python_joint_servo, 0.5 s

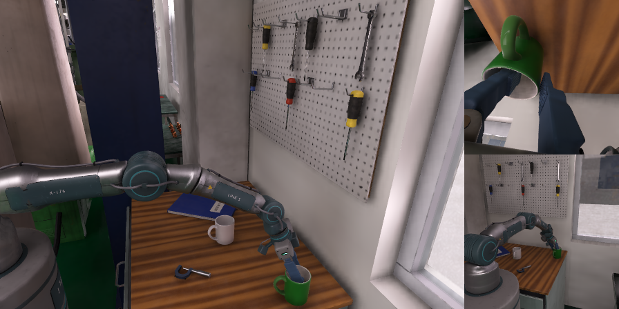R joints 15 80 39 -13 37 28, 848 -254 71, 35 -23 -91, 56 83 1, 36. Torso joints 351. Camera 305 -793 757, 45 82 -35, 88 -48 1
arm.servo_j([0.263, 1.394, 0.689, -0.219, 0.652, 0.483])
arm.gripper.move(0.036)
torso.move(0.351)

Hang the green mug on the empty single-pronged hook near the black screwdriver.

arm.servo_j([0.264, 1.398, 0.682, -0.216, 0.656, 0.480])
arm.gripper.move(0.001)
